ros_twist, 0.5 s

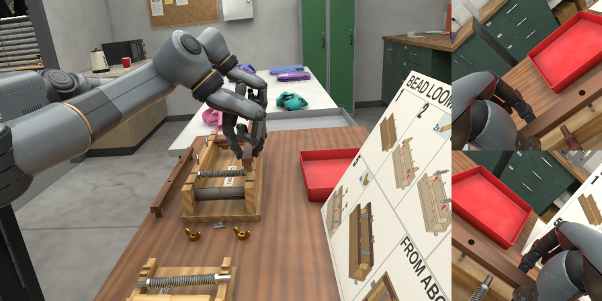R 635 -58 130, 0 -1 -100, 100 -1 0, 4, tips 17 32 123, 25 61 125, 6 44 66, -13 40 58. L 639 225 130, 1 0 -100, -100 1 -1, 4, tips 17 -31 123, 25 -60 125, 6 -44 66, -13 -41 58. Camera 686 -702 370, -14 93 -34, 99 11 -10

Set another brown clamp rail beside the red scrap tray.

right_twist: {linear: {x: 0.024, y: -0.004, z: -0.002}, angular: {x: 0.00, y: 0.00, z: 0.00}}
right_gripper: {position: 0.000}
right_thumb: {thumb_x: 0.000, thumb_y: 0.000, thumb_z: 0.000}
right_index: {index_x: 0.000, index_y: 0.000, index_z: 0.000}
right_middle: {middle_x: 0.000, middle_y: 0.002, middle_z: -0.004}
right_ring: {ring_x: 0.000, ring_y: 0.002, ring_z: -0.001}
left_twist: {linear: {x: 0.026, y: -0.003, z: -0.003}, angular: {x: 0.00, y: 0.00, z: 0.00}}
left_gripper: {position: 0.000}
left_thumb: {thumb_x: 0.000, thumb_y: 0.000, thumb_z: 0.000}
left_index: {index_x: 0.000, index_y: 0.002, index_z: 0.001}
left_middle: {middle_x: 0.000, middle_y: -0.002, middle_z: -0.003}
left_ring: {ring_x: 0.000, ring_y: 0.000, ring_z: 0.000}
